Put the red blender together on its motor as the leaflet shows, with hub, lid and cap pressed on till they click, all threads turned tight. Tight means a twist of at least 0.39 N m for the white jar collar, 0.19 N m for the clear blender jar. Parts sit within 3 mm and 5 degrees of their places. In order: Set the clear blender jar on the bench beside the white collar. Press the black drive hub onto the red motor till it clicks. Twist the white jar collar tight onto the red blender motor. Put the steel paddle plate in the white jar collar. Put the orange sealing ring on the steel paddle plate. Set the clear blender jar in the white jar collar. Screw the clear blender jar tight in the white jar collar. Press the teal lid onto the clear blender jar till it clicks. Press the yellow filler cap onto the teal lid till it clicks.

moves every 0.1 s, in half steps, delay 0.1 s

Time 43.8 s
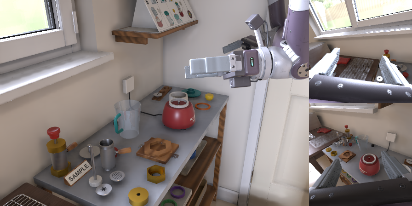C525 R576570516408529475472493596094e626487548 L516545385400508500503540592094e565474372

hold
L500498500 B504503500
B514510500
B523518500
B526520501
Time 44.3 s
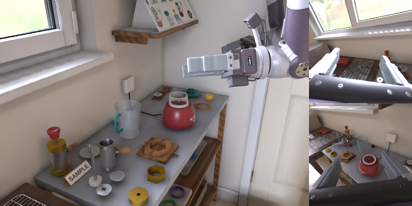C525 R572570515407528475472493596094e619487547 L512544384400507499502540592094e558474371

R487500498 B519514501
hold
L518492504
hold
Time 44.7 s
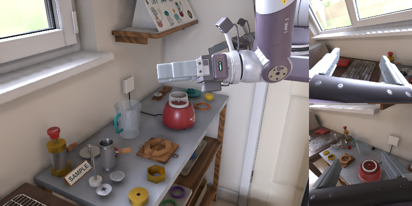C525 R561570514408530475472493596094e613487546 L501546382400508499503540592094e552474370

hold
hold
hold
hold
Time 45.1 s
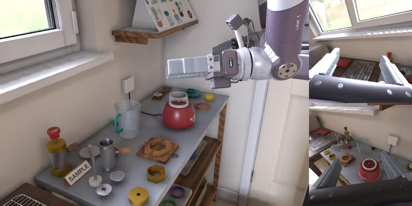C525 R565570514408529475472493596094e614487546 L505545383400507499502540592094e553474370

hold
hold
hold
R500506500e500506500 L501504502e500506500
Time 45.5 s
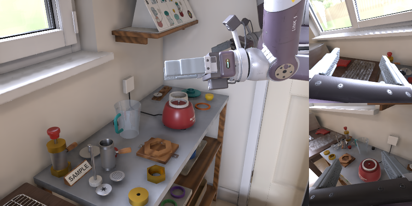C525 R564570514408529475472493596094e614487546 L504545383400508499502540592094e553474370

R498518501e500518500 L498518501e500518500
R500530500e500532500 L497532499e500532500
R500542500e501542502 L500542500e499544498
R502552499e499554503 L503552501e498554497
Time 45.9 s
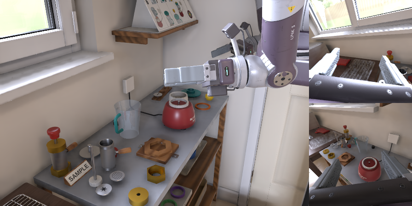C525 R564576514408529475472493596094e614493546 L504551383400508499502540592094e552481369

R501554502e499556503 L503552501e498556497
R501550502e501550502 L500550500e499552498
R500546500e500546500 L500548500e500548500
R500544500e499544498 L500544500e501544502
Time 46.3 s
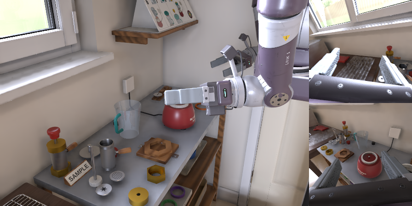C525 R564586514408529475472493596094e614502547 L504561383400507499502540592094e552490369

R500544500e500544500 L502542499e500542500
R501540502e500540500 L503540501e500540500
R503540501e502540499 L501540502e500542500
R502540499e500540500 L500540500e500540500
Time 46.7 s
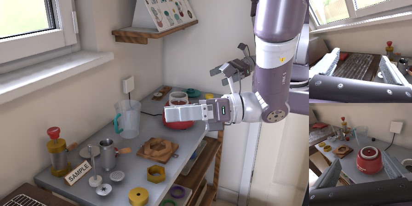C525 R564595514408529475472493596094e613512547 L504571383400508499502540592094e552499369

R500540500e500540500 L500540500e500540500
R500536500e499536498 L501536502e501536502
R501526502e502528495 L501526502e506526506
R501514502e502514495 L502512499e506514506
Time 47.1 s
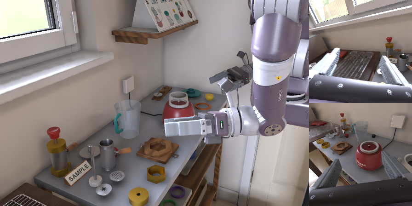C525 R564604514408529475472493596094e614520546 L504579383400508499502540592094e552508369

Re500504500 L502502499
Re500502500 Le500502500
hold
hold
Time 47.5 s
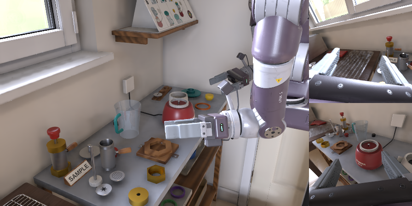C525 R564605514408529475472493596094e614522546 L504580382400508499502540592094e553509370

L496498509501500497460
L488498520499502494460
L476500543499504487460
R500500500 L465504565498504480475
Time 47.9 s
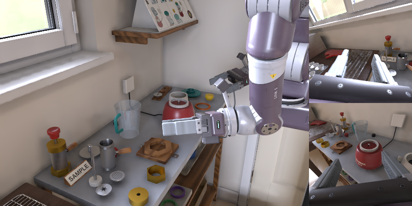C525 R564605514408529475472492596094e614522546 L502580385401511500504540591053e551508372

L463506578499506478500
L462508580500508475500
L462512585501510472500
L464512588501510472500
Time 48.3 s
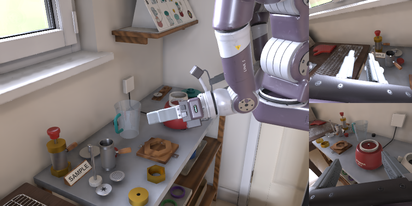C525 R564605514408529475472493596094e614522546 L493581401404528505516539591030e540499392

L464514596500510468500
L464516600500512468500
L469516604500514468500
L470516603499514466500
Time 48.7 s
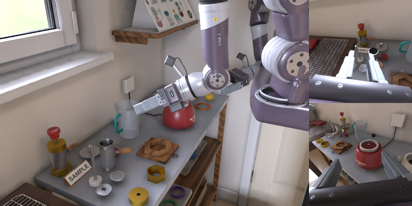C525 R564605514408529475472493596094e614522546 L485585422413548512531533589030e540489413

L473516604498514467500
L478518604499514469500
L482518604500514470500
L485518604498514471500
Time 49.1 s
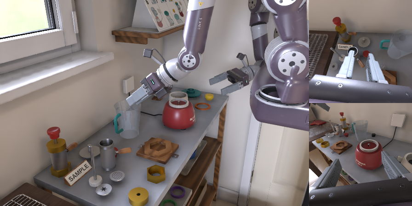C525 R564605514408529475472493596094e614522546 L480589444428567519546525586030e542485426

L488518603497512474500
L491520603497512479500
L498520604497510483500
L503520604499508487500
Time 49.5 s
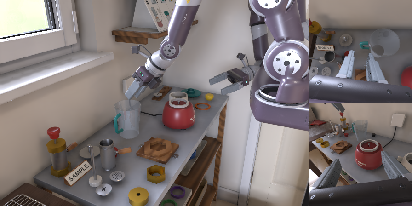C525 R564605514408529475472493596094e614522546 L477593467443579522556517581030e541487436

L509522603502506495500
L512522601503504501500
L511522594505502504500
L508522585506502506500
